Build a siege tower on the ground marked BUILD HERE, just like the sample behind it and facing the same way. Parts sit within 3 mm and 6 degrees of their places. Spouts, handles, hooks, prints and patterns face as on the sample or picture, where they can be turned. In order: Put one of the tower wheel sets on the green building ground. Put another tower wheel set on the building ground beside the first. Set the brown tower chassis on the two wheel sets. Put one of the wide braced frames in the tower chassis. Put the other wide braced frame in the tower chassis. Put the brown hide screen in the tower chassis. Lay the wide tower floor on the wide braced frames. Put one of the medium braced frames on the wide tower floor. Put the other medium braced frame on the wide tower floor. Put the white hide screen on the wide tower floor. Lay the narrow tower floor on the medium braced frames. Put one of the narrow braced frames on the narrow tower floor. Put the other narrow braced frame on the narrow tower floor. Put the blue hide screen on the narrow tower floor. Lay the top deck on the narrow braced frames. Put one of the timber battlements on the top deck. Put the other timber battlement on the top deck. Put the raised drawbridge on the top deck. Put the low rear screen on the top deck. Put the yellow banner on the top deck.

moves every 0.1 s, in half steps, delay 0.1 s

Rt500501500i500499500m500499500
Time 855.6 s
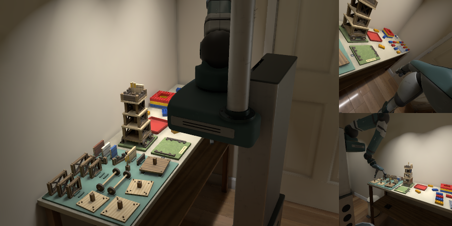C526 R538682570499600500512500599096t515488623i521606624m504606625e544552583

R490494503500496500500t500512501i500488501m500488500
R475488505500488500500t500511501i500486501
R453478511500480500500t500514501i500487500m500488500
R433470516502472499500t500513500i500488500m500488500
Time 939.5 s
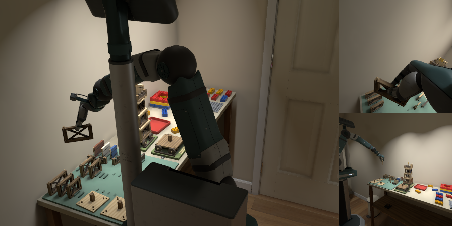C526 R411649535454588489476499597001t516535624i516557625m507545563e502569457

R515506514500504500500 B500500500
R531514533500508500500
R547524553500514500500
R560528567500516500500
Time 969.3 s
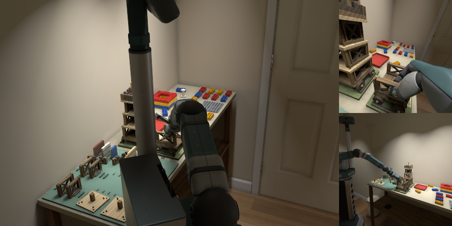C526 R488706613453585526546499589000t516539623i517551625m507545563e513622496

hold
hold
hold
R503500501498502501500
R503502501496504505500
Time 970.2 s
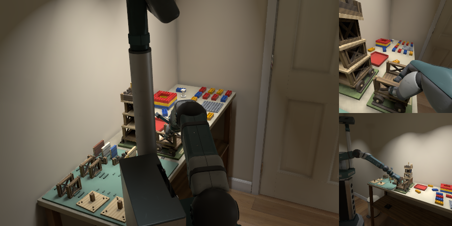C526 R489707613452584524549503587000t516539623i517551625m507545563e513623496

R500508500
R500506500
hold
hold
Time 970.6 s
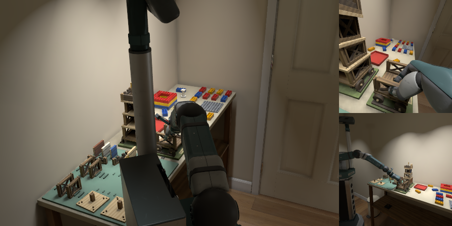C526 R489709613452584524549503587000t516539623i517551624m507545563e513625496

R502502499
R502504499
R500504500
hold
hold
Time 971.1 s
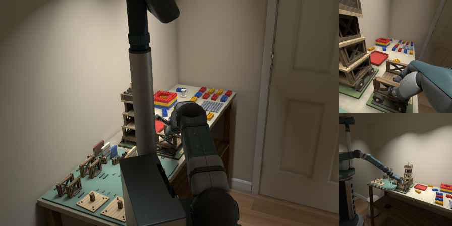C526 R489709613452584525549502587000t516539623i517551624m507545563e513625497

Rt500503499i500497499
Rt500501500i500501500
Rt500498500i500502500
Rt500496500i500504500
Rt500489500i499514500m500500502
Rt499487500i498518500m500497505
R499502498t499492501i498513501m499499507
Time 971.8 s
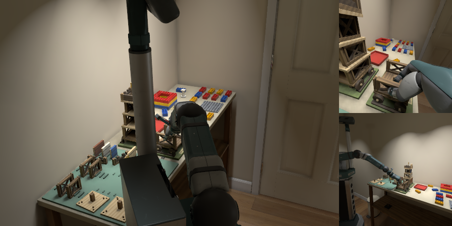C526 R489709613452584525549502587002t516534624i517556624m507545563e513625497

Ri499505501m499499512
Rm499501511
Rm500501511
Rm500502509
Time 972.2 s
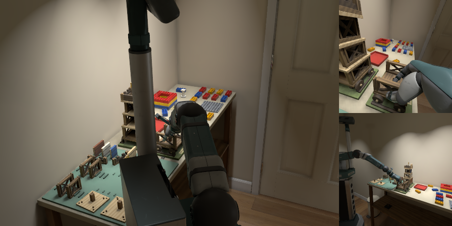C526 R489708613452584525549502587015t515526624i515569625m506543571e513624496

hold
hold
hold
Rm499502505
hold
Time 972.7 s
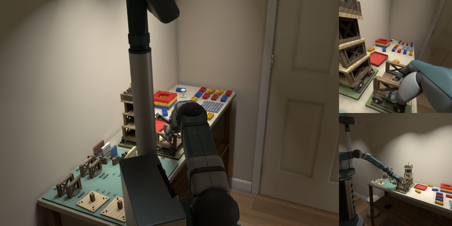C526 R489708613452584525549502587015t515526625i515568625m506543575e513624496

R495504499
R495490499m500502504
R496472500
R496456500m500501500
R506448490501498497500m500500497
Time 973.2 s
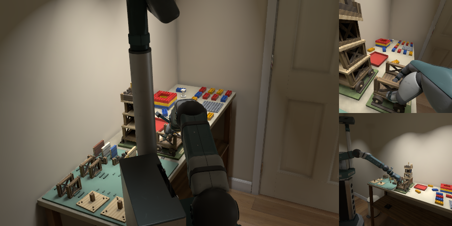C526 R489705613452584524549503587016t515526625i515568625m506545579e513622496

R522452473499494491500
R541462455499488482500
R559478438499484475500m500499498
R567490428499480470500
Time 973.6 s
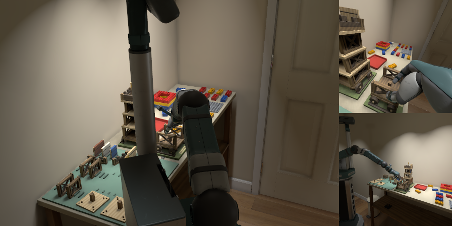C526 R494696608457587522545499589015t515526625i515568625m506545576e515611491

R569496425496480470500
R570498426496480470500
R569498427495482473500
R559496438496484477500
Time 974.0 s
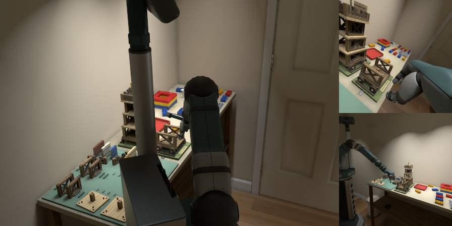C526 R509695593473595517531492595015t515526625i515568625m506544575e520597484

R544498456496488481500
R526500473497492488500
R512500488
hold
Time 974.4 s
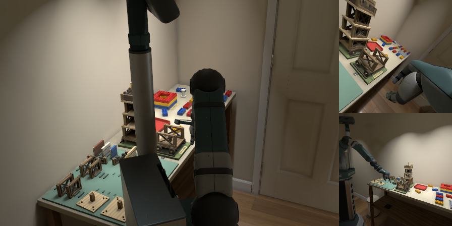C526 R519694583485598513521490597015t515526625i515568625m506544575e524591478

hold
hold
B500500504
B500500514
B500500528
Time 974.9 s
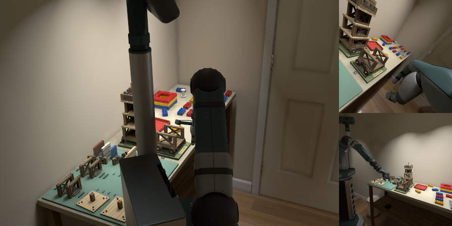C526 R519694582486598513520490597015t515526625i515568625m506544575e524591478

R497500499 B500500543
R497500499 B500500555
B500500565
R500500500500500500500 B500500571
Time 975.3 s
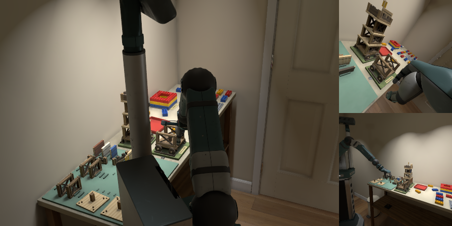C526 R499694582484598511509490599015t515526625i515568625m506544575e516591480

B500500574
R499500498 B500500574
B500500571
B500500565
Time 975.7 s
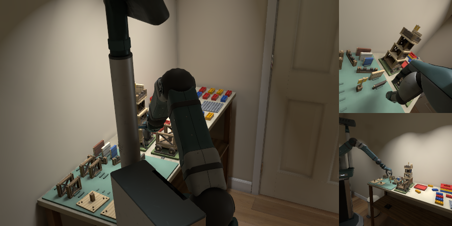C526 R462694576482598507488490599015t515526625i515568625m506544575e501591480

B500500555
B499500543
R503498501 B499500529
B500500515
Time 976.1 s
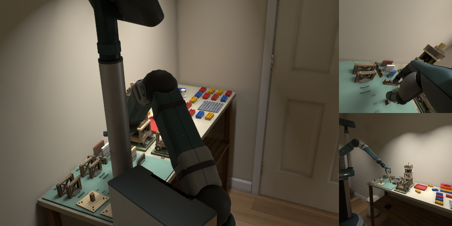C526 R435694566481598504471490595015t515526625i515568625m506544575e489591477

R503500501 B504500507
B513500508
R501500502 B525500515
B537501523
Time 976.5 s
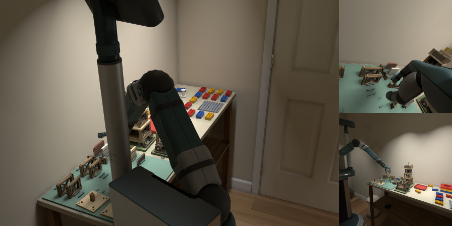C526 R431694565481598504468490594015t515526625i515568625m506544575e488591478

R501500502 B547501530
B556502535
B562502539
B565503542
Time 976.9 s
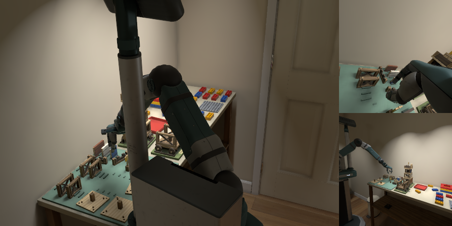C526 R431694572481598502460490591015t515526625i515568625m506544575e495591490

B566503543
B566503543
B563502539
B557502536
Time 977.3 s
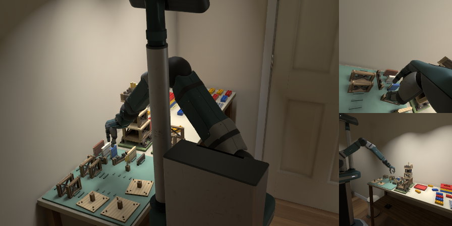C526 R428694582481598500449490585015t515526625i515568625m506544575e503591509

R499500498 B549502532
B539501526
R499500498 B529501518
R503500501 B517501510
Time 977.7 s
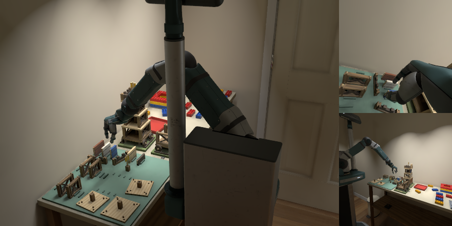C526 R426694590481598498440490580015t515526625i515568625m506544575e507591525

hold
hold
hold
hold
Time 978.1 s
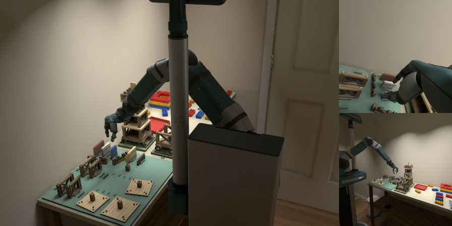C526 R426694592481598497439490579015t515526625i515568625m506544575e508591528

hold
R491502508502494496500t500506500i500495500 B500500500
R482504517507488491500
R472508531513480486500t500502500i500499500m500500499
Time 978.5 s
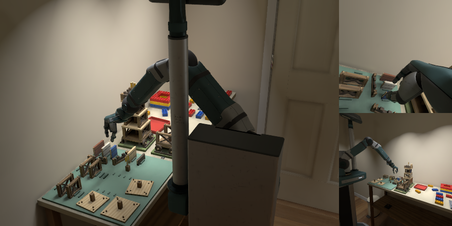C526 R425694593482598498438490578013t515527625i515567625m506544575e507591529

R462510538516476484500t501506499i501495499m500500498
R459510540517472481500t500501500i500498500m500500499
R460510542517472481500
R460510542517472481500m500500501
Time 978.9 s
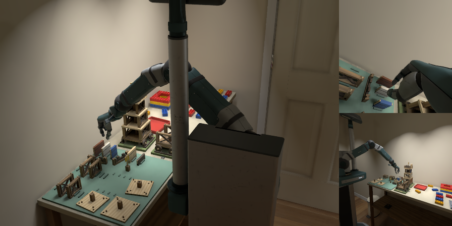C526 R418697600494600506425491565005t515533624i516562625m506544573e502600533

R460514542518472483500
R462526538516474484500
R468538533513478486500
R482544520509486492500
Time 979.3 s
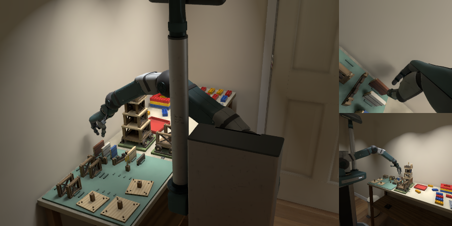C526 R410700610505598517412496548006t515532625i516562626m506544574e497613537

R493542509
R498524501
R502508499500500500500
hold
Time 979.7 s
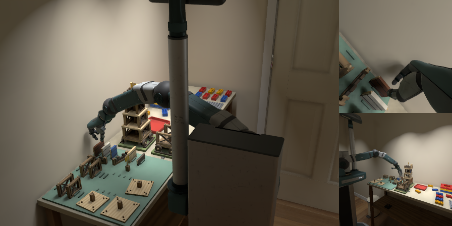C526 R408708613507597521409497542006t515532625i516562626m506544574e494623540

hold
hold
R500500500
hold
hold
R501500502
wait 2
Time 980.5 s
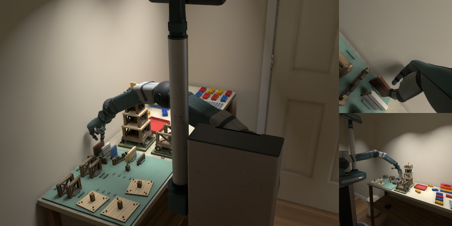C526 R408708613507597521409498542006t515532625i516562626m506544574e494623540

hold
R496506500
R492512502498502501500
R492518502
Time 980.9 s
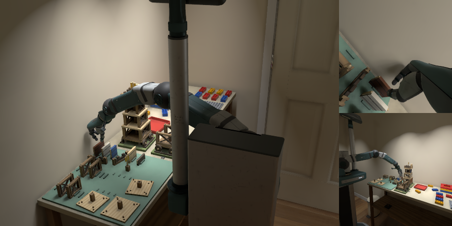C526 R408709613507597521409498542006t515532625i516562626m506544574e494623540

R495518503500500500500
R498514501
R500512500
R500512500
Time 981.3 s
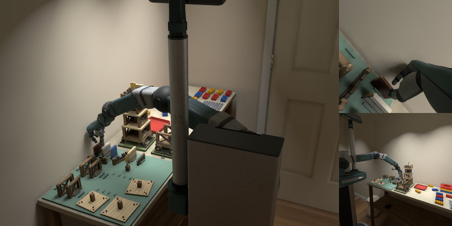C526 R407713613507598521409498542006t515532625i516562626m506544574e493628540

R500514500
R500514500
R500514500
hold
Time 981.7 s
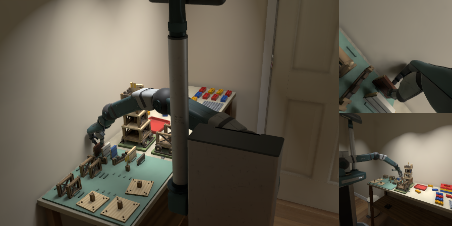C526 R406716613507598521409498542006t515532625i516562626m506544574e492630541

hold
hold
R502500499
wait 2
Rt500506500i500495500
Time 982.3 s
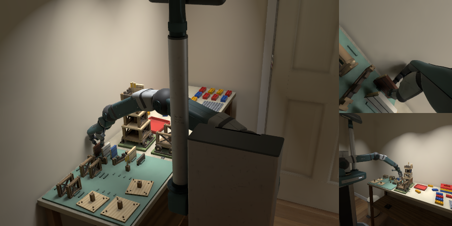C526 R407716613507598521409498542006t515532625i516562626m506544574e492630541

hold
Rt500506500i500494500
Rt500506500i501494500
Rt500503499i500496499
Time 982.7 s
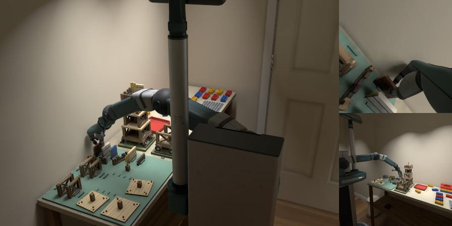C526 R407716613507598521409497542000t515536625i516558626m506544574e492630541

R500500500t501507497i502493497m500500498
R500498500t501510496i502490496m500500497
R500480500i502491496m500500497
R501458497t501510497i501490497m500500497
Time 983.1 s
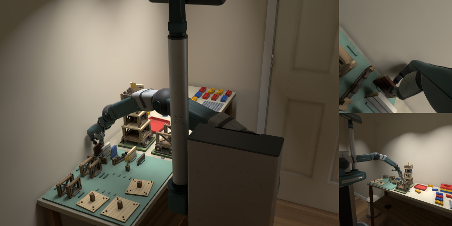C526 R407716613507598521409498542000t515537624i516557626m506544572e492630541

R507438491m500500497
R513428483m500500497
R523426468500498500500
R533434450m500500497
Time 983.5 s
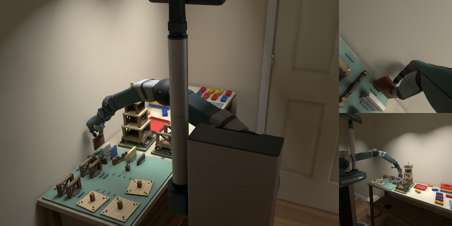C526 R408703611507598521409497542000t515537624i516556626m506544569e494620539

R545448434500496500500
R551462424499496498500
R556470418499496498500m500500497
R557474416499496498500
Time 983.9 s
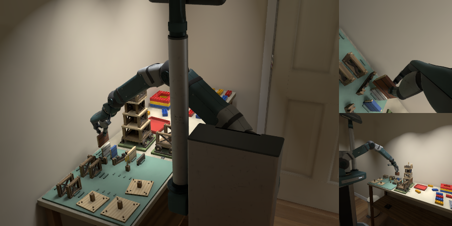C526 R418693597506597521408497540000t515537624i516556626m506544566e501599531

R559476415499494498500
R559476415499494498500m500501498
R559476415499494498500
R556474414497494499500
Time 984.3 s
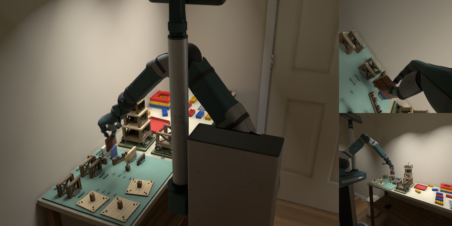C526 R430687579505597522407497536000t515537624i516556626m506545563e511584520

R556474414497494499500
R557476416499494498500
R555478417499492498500
R551478421499492498500
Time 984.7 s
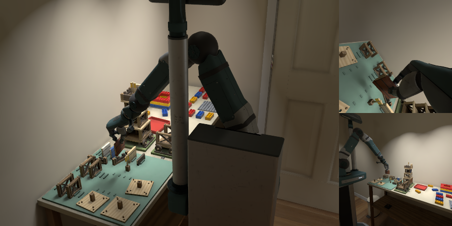C526 R443682561504597522405497531000t515537624i516556626m506545563e522573509

R540482437499494498500
R528488456499496498500
R513494479
hold
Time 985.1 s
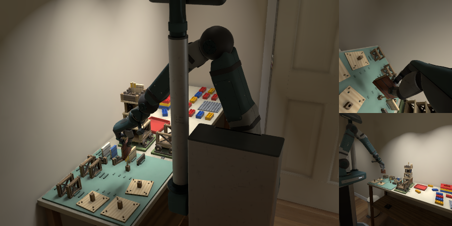C526 R451679550503597522404497527000t515537624i516556626m506545563e532567501

hold
hold
hold
R500500500500500500500 B506500498
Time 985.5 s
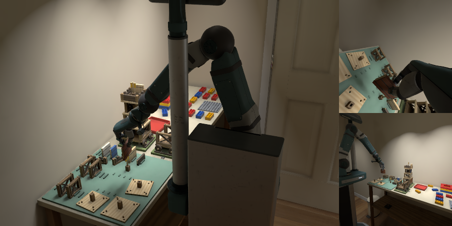C526 R451679550504598522404498527000t515537624i516556626m506545563e532567500

B517500494
B531500489
B542499484
B551499481
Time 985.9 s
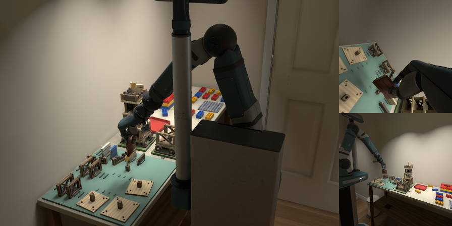C526 R456679559504598522404498529000t515537624i516556626m506545563e535567507

B558499481
B564499480
B566499478
B565498478
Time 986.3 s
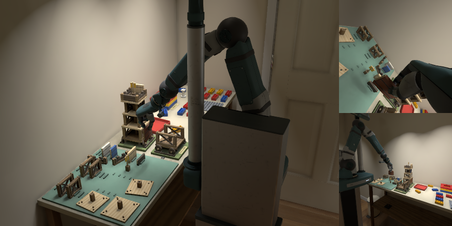C526 R472679588505598521406498535000t515537624i516556626m506545563e547567529

B562499479
B557499482
B549499485
B539499486
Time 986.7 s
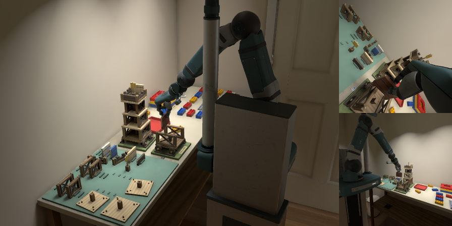C526 R490679615507598521408498540000t515537624i516556626m506545563e562567553

B527499492
B515500496
hold
hold
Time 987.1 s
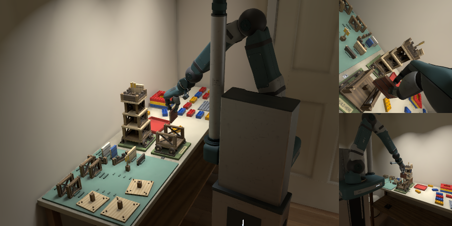C526 R498679626507598521409498542000t515537624i516556626m506545563e570567564

hold
hold
hold
hold
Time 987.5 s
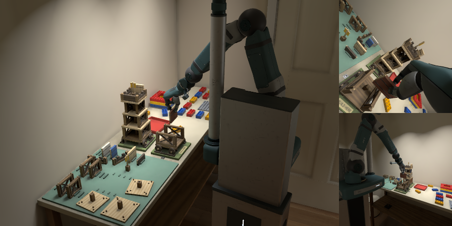C526 R497679625507598521409498542000t515537624i516556626m506545563e570567564

hold
R510508489
R520520479499502503500
R527532470499504505500
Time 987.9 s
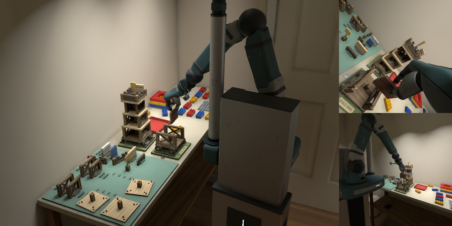C526 R499680624507598521409497542000t515537624i516556626m506545563e570567564

R528542469
R520542479499502503500
R509536492
R502520499
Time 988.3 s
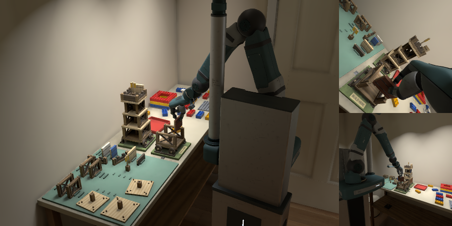C526 R503688619504598520411495544000t515537624i516556626m506545563e570567564

hold
hold
hold
R500500500
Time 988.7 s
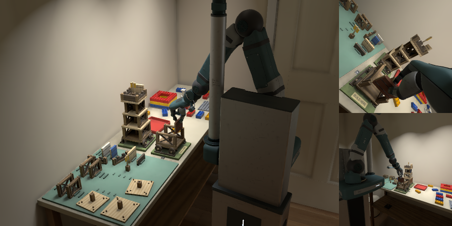C526 R503690619504598520411495544000t515537624i516556626m506545563e568568566

R498500501
R492496502505492497500
R484494505511486496500
R479498508511484496500
R481504511511486496500
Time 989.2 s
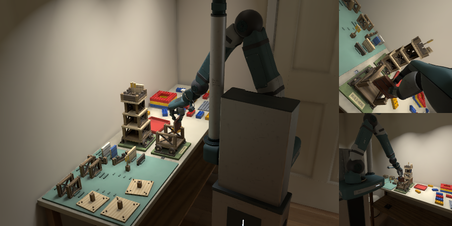C526 R502689620505597524408495539000t515537624i516556626m506545563e567568566

R488508507
R495510503
R500510500
R502510499500500500500
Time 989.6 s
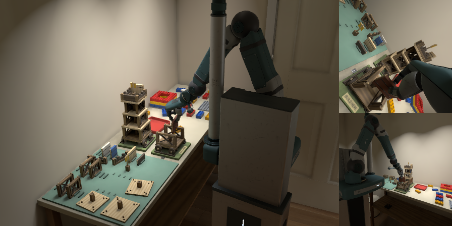C526 R499691622505596529406495533000t515537624i516556626m506545563e565569568

R499506494500498500500
R495502491
R494498490500498500500
R495498491500498500500
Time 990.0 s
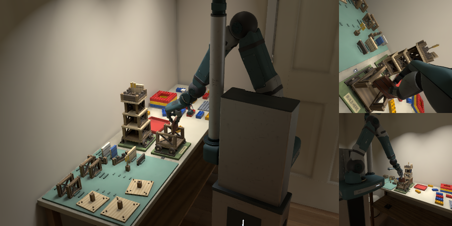C526 R498692621505596529406495532000t515537624i516556626m506545563e564570568

R499500494500498500500
hold
hold
hold
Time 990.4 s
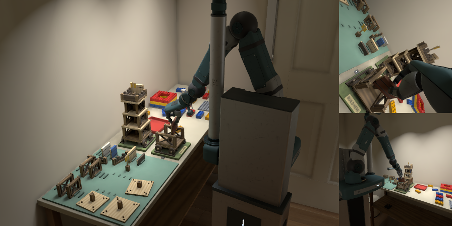C526 R498692620505596529405495531000t515537624i516556626m506545563e564570568

R498500497
R497500495500498500500
hold
R499498498
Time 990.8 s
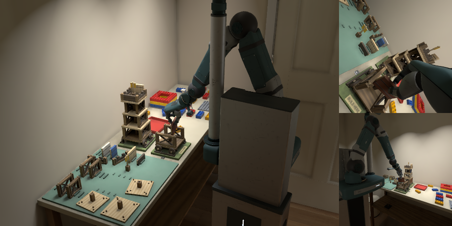C526 R498692619504596529405495531000t515537624i516556626m506545563e563570568

hold
Rt503510497i502490496
hold
R501494502498502501500
